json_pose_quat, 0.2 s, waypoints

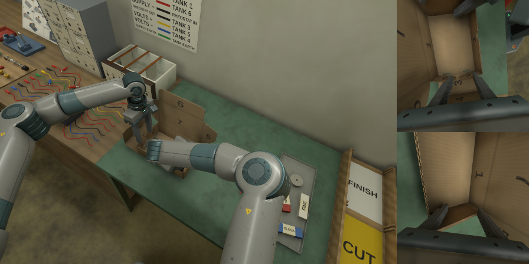R 676 4 916, 55 -26 -79, 78 -18 60, 90. L 676 225 942, -8 -8 -99, -99 12 7, 61. Base. Camera 244 -118 1687, 59 14 -80, 36 -93 10
{"right": {"position": [0.676, 0.004, 0.916], "rotation": [0.284, 0.754, 0.574, 0.149], "gripper": 0.090}, "left": {"position": [0.676, 0.225, 0.942], "rotation": [0.057, 0.664, -0.746, 0.003], "gripper": 0.061}, "base": [0.000, 0.000, 0.000]}

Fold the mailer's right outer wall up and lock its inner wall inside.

{"right": {"position": [0.677, 0.003, 0.902], "rotation": [0.274, 0.759, 0.573, 0.139], "gripper": 0.088}, "left": {"position": [0.678, 0.225, 0.936], "rotation": [0.056, 0.665, -0.745, 0.004]}}
